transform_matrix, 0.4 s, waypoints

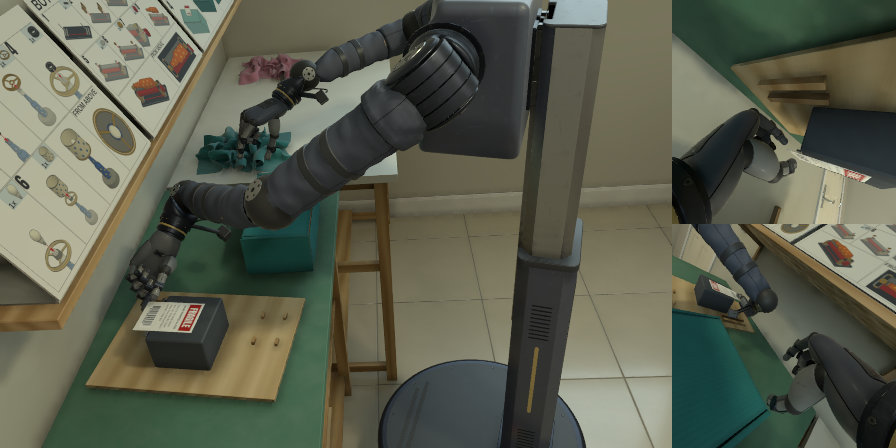R 560 -84 172, 22 36 -91, 48 77 42, 40, tips 15 9 124, 15 84 126, 6 44 74, -10 41 66, -21 39 59. L 593 346 89, -30 95 -12, -66 -12 74, 14, tips 15 -27 125, 15 -67 126, 6 -43 74, -10 -40 66, -22 -39 60. Base. Camera -121 1063 881, 32 -75 -58, -94 -33 -9
right matrix: -0.847 0.482 0.225 0.560 0.532 0.767 0.359 -0.084 0.001 0.424 -0.906 0.172; gripper: 0.040; thumb: 0.015 0.009 0.124; index: 0.015 0.084 0.126; middle: 0.006 0.044 0.074; ring: -0.010 0.041 0.066; little: -0.021 0.039 0.059
left matrix: -0.687 -0.661 -0.303 0.593 -0.303 -0.119 0.946 0.346 -0.661 0.741 -0.118 0.089; gripper: 0.014; thumb: 0.015 -0.027 0.125; index: 0.015 -0.067 0.126; middle: 0.006 -0.043 0.074; ring: -0.010 -0.040 0.066; little: -0.022 -0.039 0.060
base: 0.000 0.000 0.000

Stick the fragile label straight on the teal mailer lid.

right matrix: -0.847 0.482 0.225 0.560 0.532 0.767 0.359 -0.084 0.000 0.423 -0.906 0.172; ring: -0.010 0.041 0.067
left matrix: -0.687 -0.660 -0.304 0.581 -0.304 -0.119 0.945 0.360 -0.660 0.742 -0.119 0.089; gripper: 0.004; thumb: 0.015 -0.033 0.125; index: 0.016 -0.060 0.126; middle: 0.006 -0.044 0.074; little: -0.021 -0.039 0.059
